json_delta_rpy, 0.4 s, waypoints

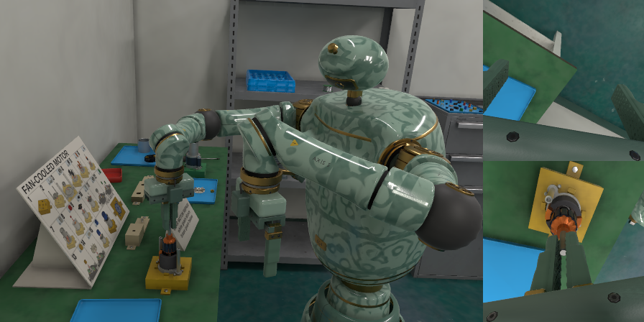R 564 -59 157, 0 -2 -100, -98 -18 0, 7. L 480 287 269, 0 0 -100, 0 100 0, 110. Base. Camera 757 898 672, -34 -88 -33, -94 35 5

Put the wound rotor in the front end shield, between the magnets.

{"right": {"position": {"x": -0.2, "y": 0.2, "z": -8.8}, "rotation": {"roll": -0.1, "pitch": -0.1, "yaw": 0.0}, "grip": 0.00}, "left": {"position": {"x": -0.2, "y": 0.2, "z": 0.1}}, "base": {"forward": 0.1, "left": 0.2, "turn_left": 0.0}}
